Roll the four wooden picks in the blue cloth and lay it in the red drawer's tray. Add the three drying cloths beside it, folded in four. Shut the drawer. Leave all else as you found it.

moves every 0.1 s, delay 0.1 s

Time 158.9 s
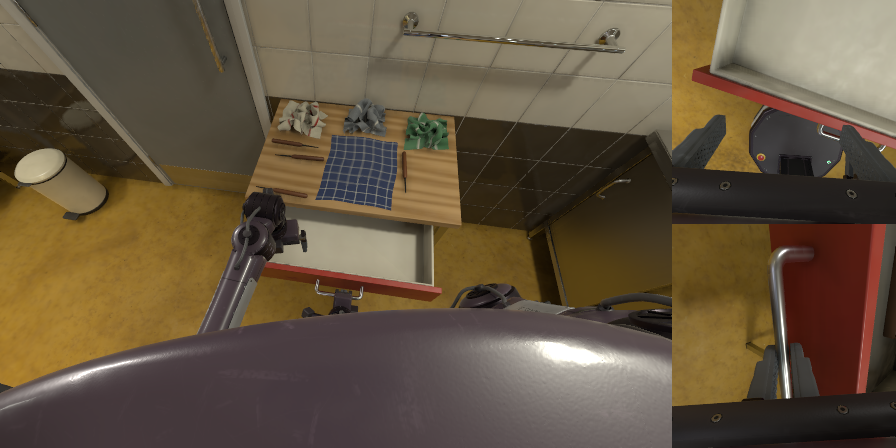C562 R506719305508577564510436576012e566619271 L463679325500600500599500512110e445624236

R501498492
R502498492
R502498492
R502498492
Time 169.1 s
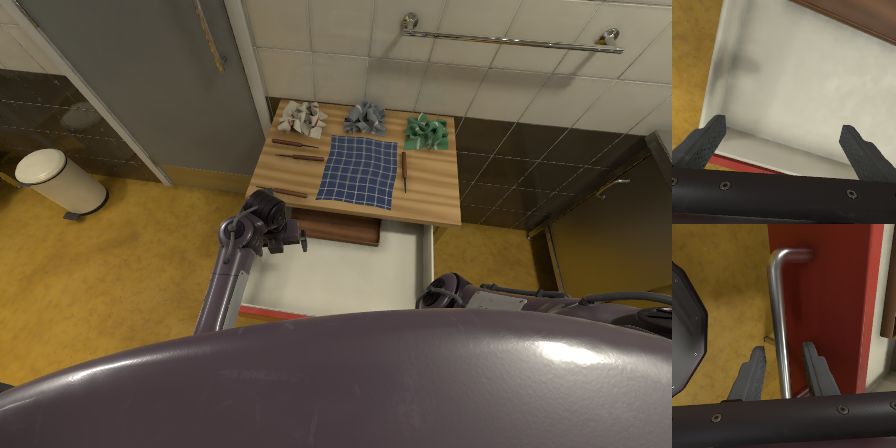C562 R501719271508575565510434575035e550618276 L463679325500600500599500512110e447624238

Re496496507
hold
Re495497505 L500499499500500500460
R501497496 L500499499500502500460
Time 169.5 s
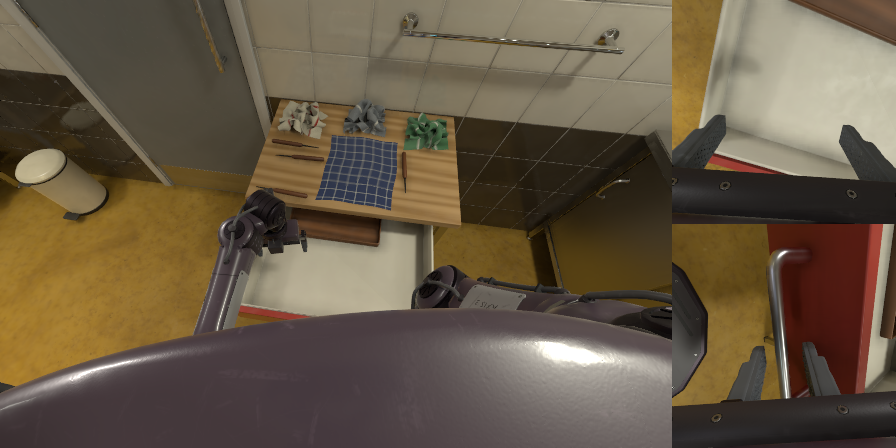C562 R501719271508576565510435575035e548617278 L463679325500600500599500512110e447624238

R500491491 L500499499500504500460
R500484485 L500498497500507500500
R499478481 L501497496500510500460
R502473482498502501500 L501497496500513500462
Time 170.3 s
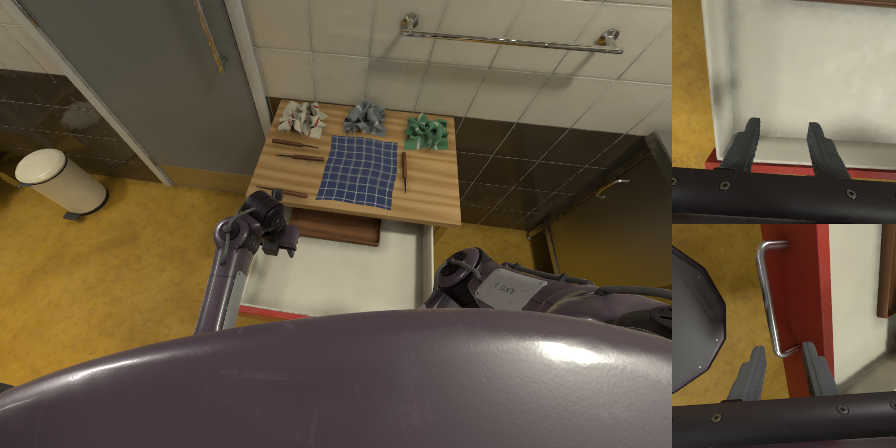C562 R506699263507584553521446582035e563612286 L463677323500600500598500479045e449624236

R519471508487509507500 L500496496500515500500e506499503
R519473508488510507500 L500498496500511500500e505499504
R519476508489511506500 L500499497e502500503
R515483507493508504500 Le500500502
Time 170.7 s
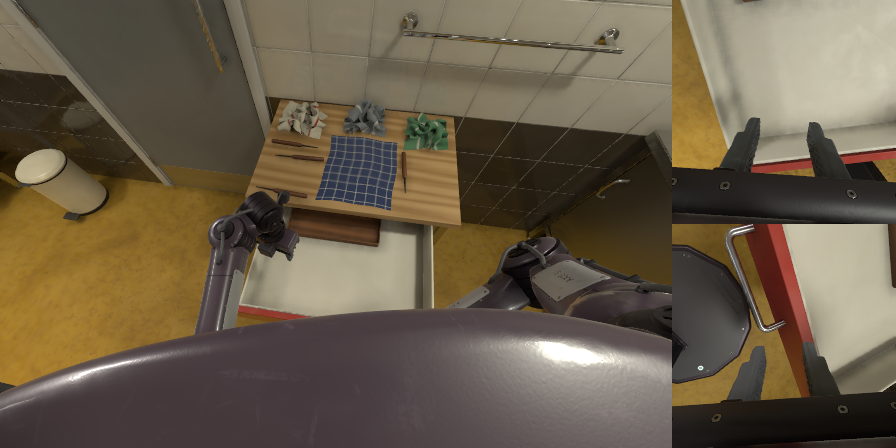C562 R514687267505594535538466586035e588606284 L463677322500600500593500464045e451624236

R507493503
hold
hold
R499500500
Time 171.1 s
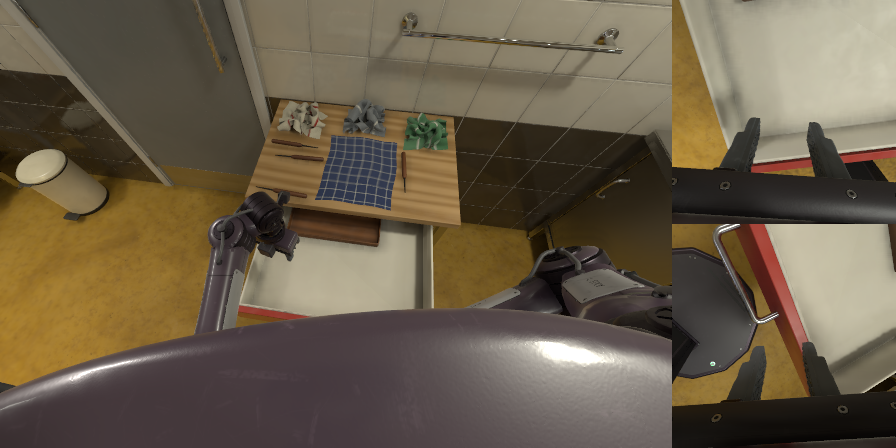C562 R516685268505594533541468586035e592604282 L463677322500600499593500464045e451624237

hold
hold
L500498498
hold
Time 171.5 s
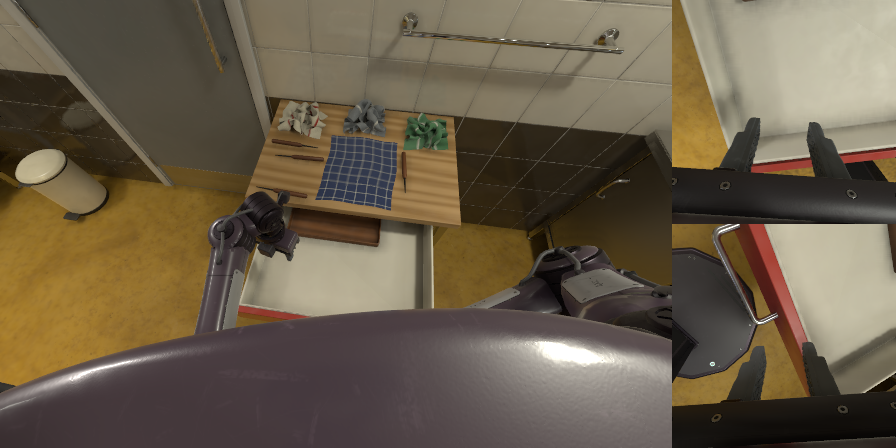C562 R516685268505594533541468585035e592604282 L463676322500600500593500464045e451624237

hold
L500500499
hold
Re500503496
hold
R500499499500501500500e498505495
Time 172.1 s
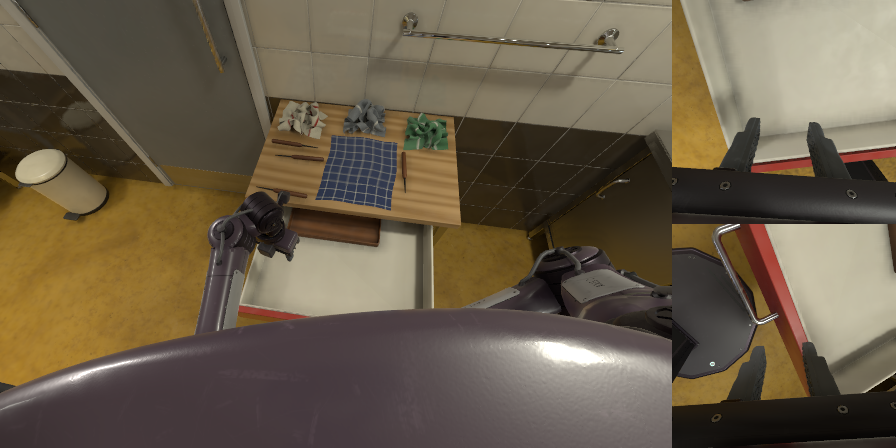C562 R516685268505594533541468585035e591605282 L463676322500600500593500464045e451624237

Re496506494
Re496507495
Re495506496
R500500499e493507496
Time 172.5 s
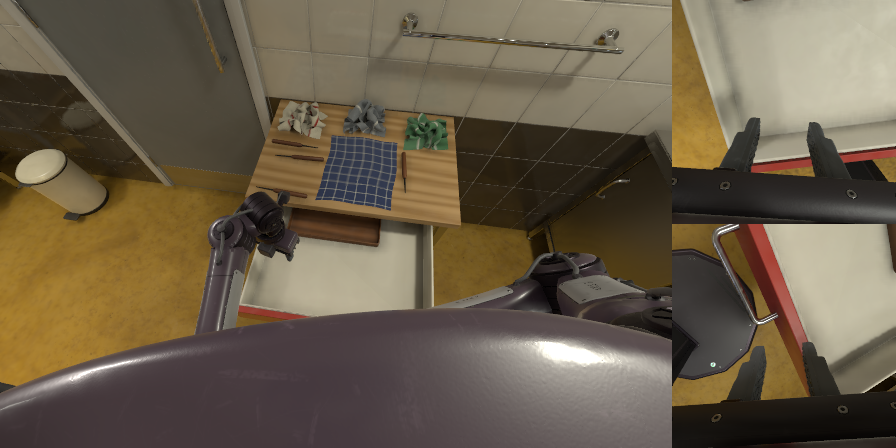C562 R516685268505594533542468585035e589607280 L463676322500600500593500464045e451624237

Re492507496
Re492508496
Re491508495
Re490508495
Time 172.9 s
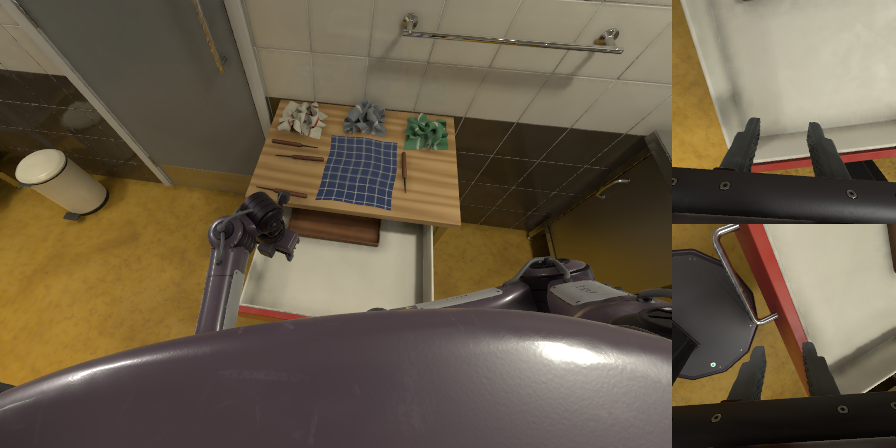C562 R516685268505594533542468585035e585610278 L463676322500600499593500464045e451624236

Re490508496
R500499501500500500510e493506497 L500499499501499500500
R502499505500502500500e499502499 L498499499501496500500
R503498509499504500500e504498500 L496498499500493500500
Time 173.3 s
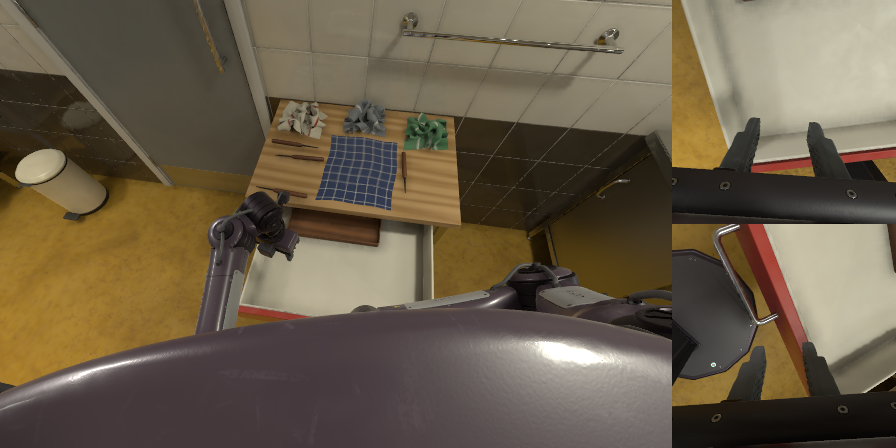C562 R516684269504594533542469585035e583612277 L463676322500600500594500465045e451624236

R505497513498505501500e507495502 L495497500500489500500
R506495517498507502500e509494503 L494497501500486500500
R506494520498508502500e510494501 L493497501500484500500
R506494520498508502500e510493500 L493496501500483500500
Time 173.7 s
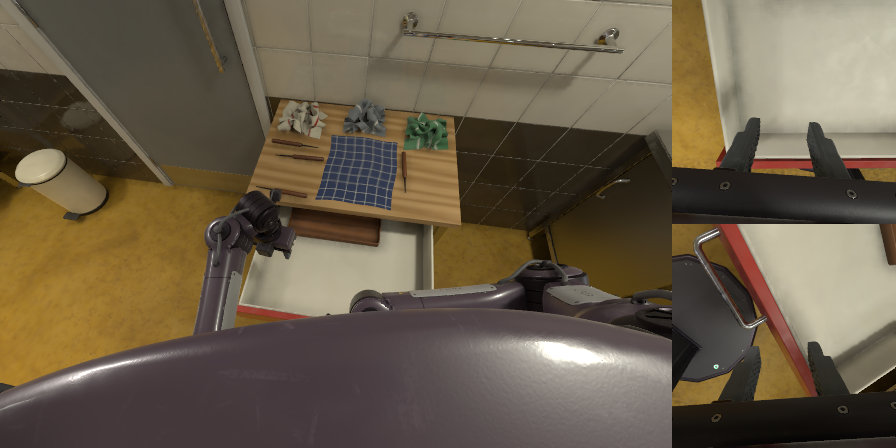C562 R518683276506595529551472581045e587610278 L460675322500600500599500483045e451624236

R506494520498508502500e508494501 L492497500500483500500
R506494521498508501500e507496500 L492497500500483500500
R505494521498508502500e504490511 L492496500500483500500
R506495520498509502500e502482526 L492496501500483500500
